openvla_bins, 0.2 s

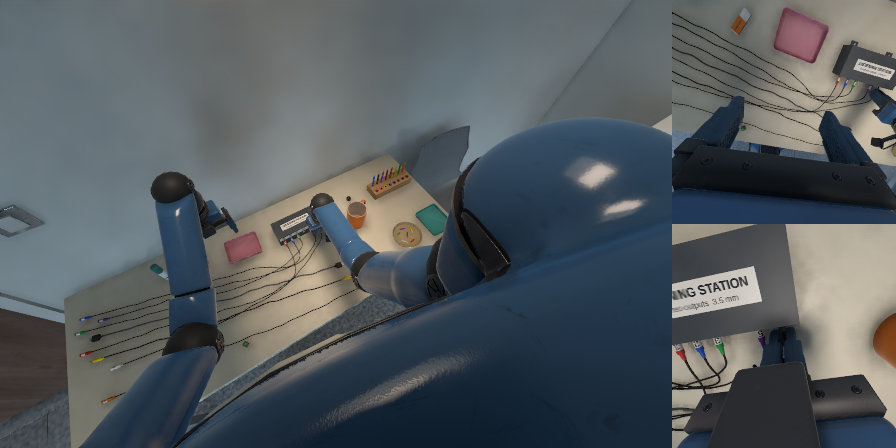R -68 20 1055, -11 37 92, 86 -43 27, 8. L -337 36 746, 1 48 88, 82 -50 27, 94. Base. Camera 940, 0 -53 -85

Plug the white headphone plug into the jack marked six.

124 123 131 129 128 128 0 128 128 128 128 128 128 255 128 128 128
